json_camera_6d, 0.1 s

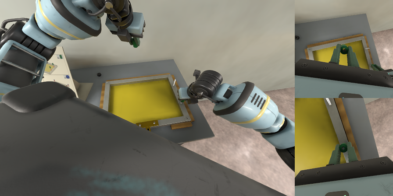R 195 3 531, -1 24 97, 100 -4 2, 19. L -53 -233 408, 15 0 99, 96 22 -15, 19. Base. Head 25 55. Camera 508, 0 -57 -82
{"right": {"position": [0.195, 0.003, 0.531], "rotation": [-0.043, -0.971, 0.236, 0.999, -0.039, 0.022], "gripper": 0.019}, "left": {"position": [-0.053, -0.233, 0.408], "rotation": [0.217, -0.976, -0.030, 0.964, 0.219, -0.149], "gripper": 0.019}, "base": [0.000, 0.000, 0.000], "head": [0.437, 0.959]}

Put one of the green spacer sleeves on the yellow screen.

{"right": {"position": [0.195, 0.015, 0.545], "rotation": [-0.043, -0.971, 0.234, 0.999, -0.039, 0.023], "gripper": 0.000}, "left": {"position": [-0.053, -0.233, 0.407], "rotation": [0.217, -0.976, -0.030, 0.964, 0.219, -0.149], "gripper": 0.000}, "base": [0.000, 0.000, 0.000], "head": [0.437, 0.959]}
